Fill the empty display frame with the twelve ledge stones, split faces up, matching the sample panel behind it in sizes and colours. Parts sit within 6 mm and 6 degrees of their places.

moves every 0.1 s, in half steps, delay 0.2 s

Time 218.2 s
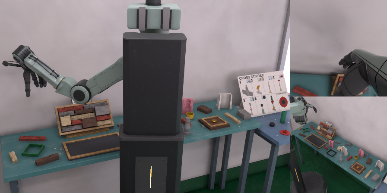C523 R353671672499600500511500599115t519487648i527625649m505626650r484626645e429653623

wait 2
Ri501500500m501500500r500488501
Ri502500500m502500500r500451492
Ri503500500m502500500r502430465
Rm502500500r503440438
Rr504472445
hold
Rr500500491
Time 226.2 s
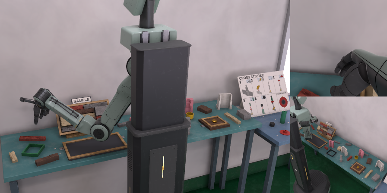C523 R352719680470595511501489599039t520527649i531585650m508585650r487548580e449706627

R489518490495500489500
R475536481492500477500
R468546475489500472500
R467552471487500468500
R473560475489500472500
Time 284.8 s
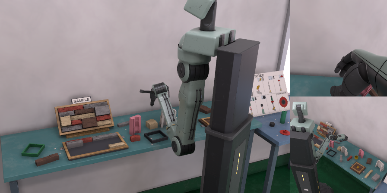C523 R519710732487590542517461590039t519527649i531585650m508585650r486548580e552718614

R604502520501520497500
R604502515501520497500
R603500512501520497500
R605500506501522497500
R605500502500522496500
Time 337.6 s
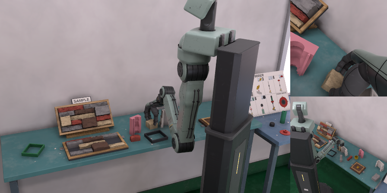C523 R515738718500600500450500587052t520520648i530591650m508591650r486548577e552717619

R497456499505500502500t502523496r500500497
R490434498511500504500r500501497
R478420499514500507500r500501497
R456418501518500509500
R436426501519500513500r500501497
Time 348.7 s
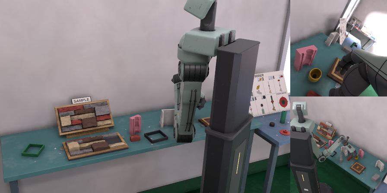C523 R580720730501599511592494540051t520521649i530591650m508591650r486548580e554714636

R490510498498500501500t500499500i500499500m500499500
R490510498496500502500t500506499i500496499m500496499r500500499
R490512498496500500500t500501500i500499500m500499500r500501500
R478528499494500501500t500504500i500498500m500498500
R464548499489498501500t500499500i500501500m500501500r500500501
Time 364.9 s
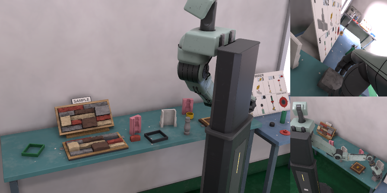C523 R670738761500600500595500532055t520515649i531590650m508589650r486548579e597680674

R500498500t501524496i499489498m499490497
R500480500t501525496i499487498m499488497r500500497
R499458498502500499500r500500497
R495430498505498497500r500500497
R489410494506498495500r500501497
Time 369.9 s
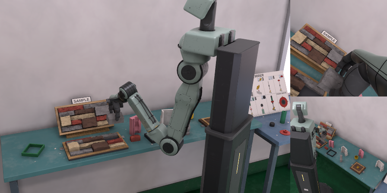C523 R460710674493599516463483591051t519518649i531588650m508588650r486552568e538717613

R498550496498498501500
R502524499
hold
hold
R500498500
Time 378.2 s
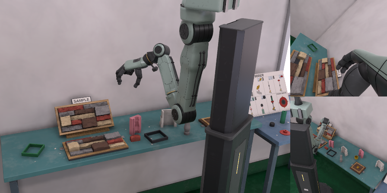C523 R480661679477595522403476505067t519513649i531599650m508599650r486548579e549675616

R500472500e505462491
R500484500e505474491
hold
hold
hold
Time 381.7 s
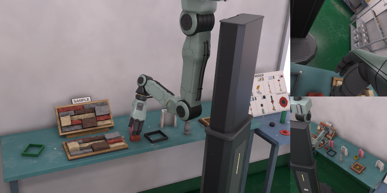C523 R493722659478595524493523403039t519527649i531585650m508585650r487548580e553666607

hold
hold
hold
R498506514502492495500
R495512531506484489500
R492518544506478484500
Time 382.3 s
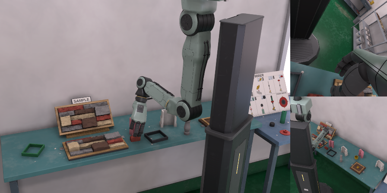C523 R493724659478595524497524403039t519527649i531585650m508585650r487548580e554666607

R492522548507476481500
R492524550509474481500
R494530545509476482500
R495544531506484489500
R497558517504490494500
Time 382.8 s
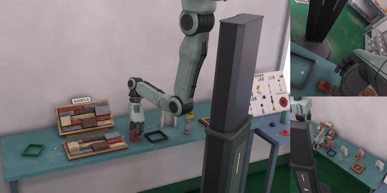C523 R492729671487596526521528406039t519527649i531585650m508585650r487548580e544665618

R499552507
R500536500500500500500
R503514496490500498500
R502498495480500494500
R502492495476500491500
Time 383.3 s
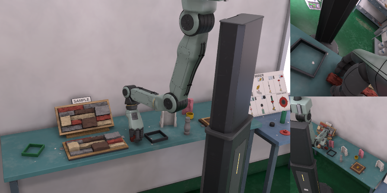C523 R491742675491596527531529409039t519527649i531585650m508585650r487548580e539663623

R502494495476500491500
R502494495476500491500
R502494495476500491500t500502500i500499500m500498500
Rt500501500i500495500m500495500
R499500498495500498500m500495500
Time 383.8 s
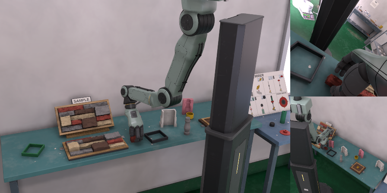C523 R492741673498600507532507406039t519527649i531585650m508585650r487548580e532660633

Rt500499500i500495500m500495500
Ri500495500m500495500
Ri500495500m500495500
Ri500495500m500495500
Ri500495500m500495500
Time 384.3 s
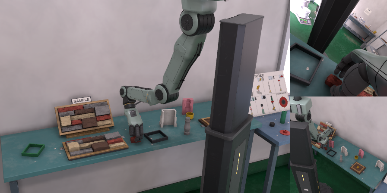C523 R492741672500600500533499405032t519527649i531579650m508578650r487548580e529658637

Ri500495500m500495500
Ri500495500m500495500
Ri500495500m500495500
Rt501506499i500498499m500498499
Rt501516497i499496498m500496497r500500497
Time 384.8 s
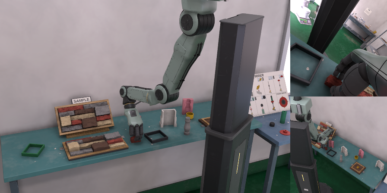C523 R492741672500600500533500405026t519526649i531572650m508571650r487548580e529658637

Rt502524495i498493497m499493496r500500496
Rt502525494i498489496m499490495
Rt502524494i498488496m499488495r500500496
Ri498487496
Rr500500497
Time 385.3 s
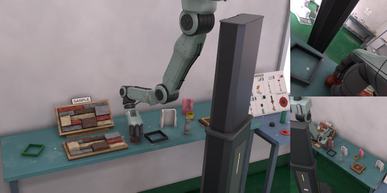C523 R492741672500600500533500405022t519529648i531571650m508570650r487548577e529658637

Ri498488496r500501497
hold
Rr500501497
hold
R502498499501502502500r500501497
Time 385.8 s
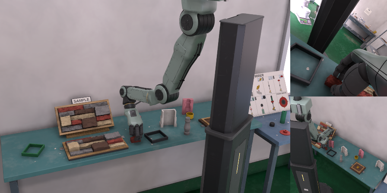C523 R492741672500600500533500405022t519529649i531570650m508570650r487549571e529658637

R501494502504508503500
R502490504505514502500
R502486504507522506500t503524494r500501499
R501482502508528507500
R499476503508530507500
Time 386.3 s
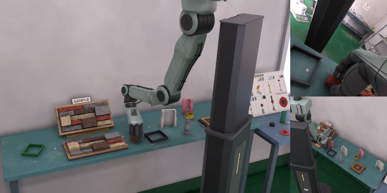C523 R492739673499600503525503403022t519529649i531570650m508570650r487551568e531659635

R496476502507532510500
R494476501507534510500
R490476498504534509500
R487478495504536509500
R485478492502536510500
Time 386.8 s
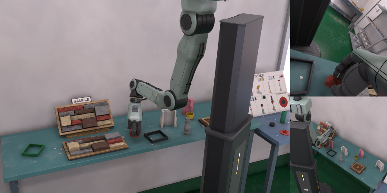C523 R491733674492599511493511401022t519529649i531570650m508570650r487551568e539662628

R481478491502534510500
R478480490502534508500
R474482488500536509500
R472484487498536510500
R470486483497534508500
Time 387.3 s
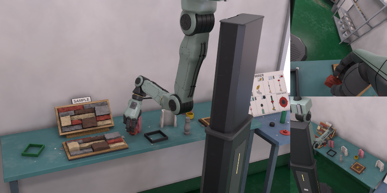C523 R486727672489598517459511410022t519529649i531570650m508570650r487551568e545664620

R468486484497534508500
R467486482498536510500
R467488482498536510500
R467490482497534508500
R465490481497534508500
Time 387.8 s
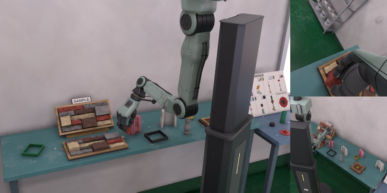C523 R477723667488598518430505429022t519529649i531570650m508570650r487551568e550666612

R463492482497536508500
R465492481497536508500
R465492481497534508500
R465494481497534508500
R464496484497536508500
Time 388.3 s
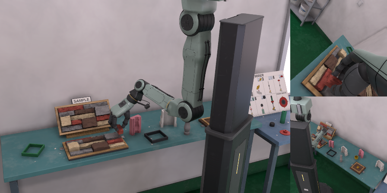C523 R467720662488597519410498457022t519529649i531570650m508570650r487551568e555666605

R464496484497536508500
R464496484499534507500
R465496481499534507500
R465496481497536508500
R466498483497536508500
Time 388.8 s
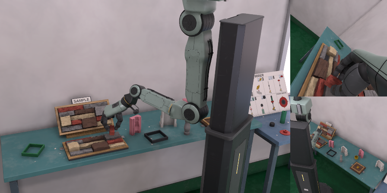C523 R456719658489597520401491490022t519529649i531570650m508570650r487551568e560666601

R466500485497534508500
R466498485497534508500
R466498485497534508500
R469500486499532507500
R469500486499532507500
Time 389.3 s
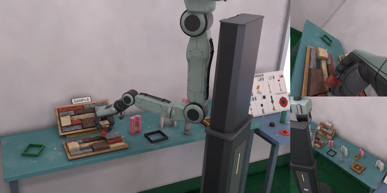C523 R447719653489597521404484525022t519529649i531570650m508570650r487551568e562666602

R469500486497534508500
R468502484497536508500
R466500485497536508500
R467502487497536508500
R467504487497536508500
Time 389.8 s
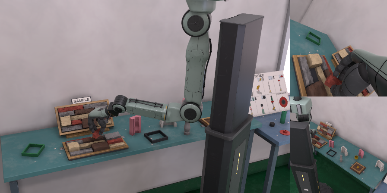C523 R438719649490597522419479554022t519529649i531570650m508570650r487551568e556666606

R469506486498534510500
R469506486498534510500
R470510488497534508500
R473514489496532506500
R478518490496526506500
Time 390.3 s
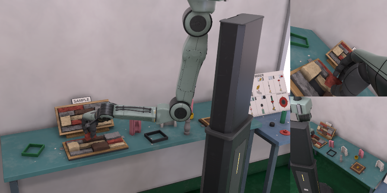C523 R429721645489596524444474578022t519529649i531570650m508570650r487551568e543665607

R485522492498520505500
R493518494499512503500
hold
R500500500
hold
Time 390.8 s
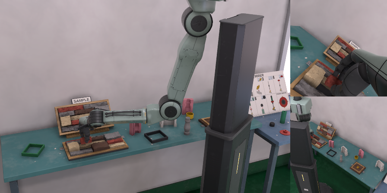C523 R424726643489596524461474588022t519529649i531570650m508570650r487551568e532663606

hold
R500504500
R500508500500502500500
R498510501
R498510501
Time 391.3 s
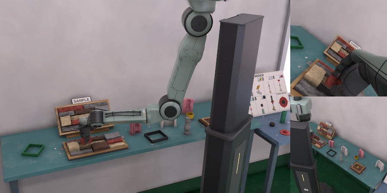C523 R425726643489596524461474588022t519529649i531570650m508570650r487551568e531663606

R500510500
R500510500
R497508499
R496508497
R496510497
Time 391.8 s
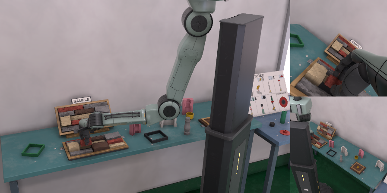C523 R424729643489596524462474589022t519529649i531570650m508570650r487551568e530663606

R497510499
R500510500
R502510499
R500510500
R499508498
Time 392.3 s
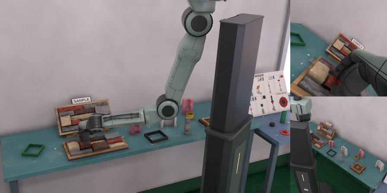C523 R424732643490596524462474589022t519529649i531570650m508570650r487551568e528662605

R501506497
R500504500492500497500
R498504505483500492500
R495502509479500492500
R496502511479500492500
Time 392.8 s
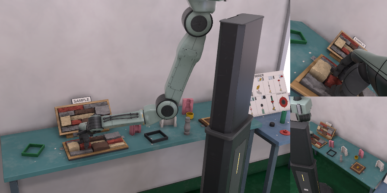C523 R423734643491598520461478590022t519529649i531570650m508570650r487551568e528662606

R498504510480500490500
R497506508481500491500
R496508506487500495500
R499510503t504525494m499489496
R502508499
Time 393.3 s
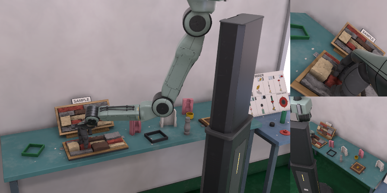C523 R423736644499600501460499592022t519529649i531570650m508570650r487551568e524661609

hold
hold
R500502500t503521494i498490496m499490495
Rt501509498i499496498m500496498
Rt500499500i501500500m501500500
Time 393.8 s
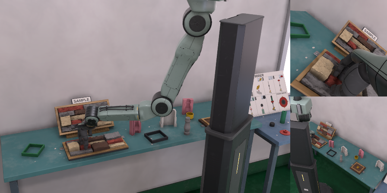C523 R423738644499600500460500592022t519529649i531571650m508570651r487551568e523661609

R500500500i500501500m500501500
hold
R500496500t500500499i499501500m499501500
R503472501501500502500t500499500i500502500m500502500
R504444500502500508500t500495500i500507500m500508500r500499502
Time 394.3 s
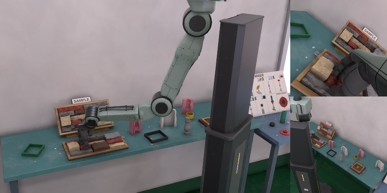C523 R423738644499600500460499592026t519527649i531572650m508572651r487551568e523661609

R515424500503502512500t500494500i500512500m500513499r500499506
R529414500504506514500t500493500i500514500m500514499r500497508
R547416500504510518500t500496500r500498508
R563424502506512522500t500499500m500505500r500499506
R573432501505514520500t500502500
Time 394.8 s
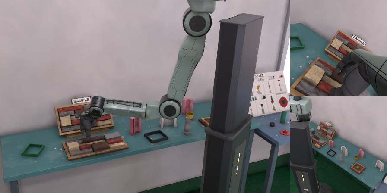C523 R427719645489599503463493593046t519520649i531586650m508586650r487549574e532663608

R580436502504516518500r500500502
R580438502502518514500t500503500
R580440502501518513500t500503500
R574444503502516510500
R568450504501516506500t500501500
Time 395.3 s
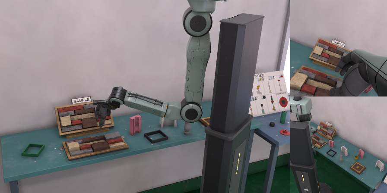C523 R447700645473596510479484597047t519522649i531589650m508589650r487548579e556666606

R554460501500514504500
R538470502499510503500
R520484500
R504496500
hold
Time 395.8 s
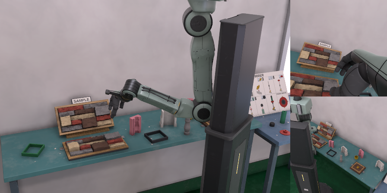C523 R462689646468594513492483598046t519524649i531589650m508589650r487548579e569665605

hold
hold
hold
hold
hold
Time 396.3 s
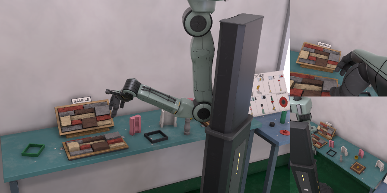C523 R462689646469594513492483598046t519523649i531589650m508589650r487548579e569665605

R500500500
hold
hold
hold
hold
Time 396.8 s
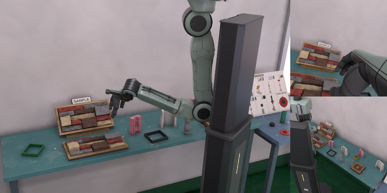C523 R462689646469594513492483598046t519523649i531589650m508589650r487548579e569665605

done
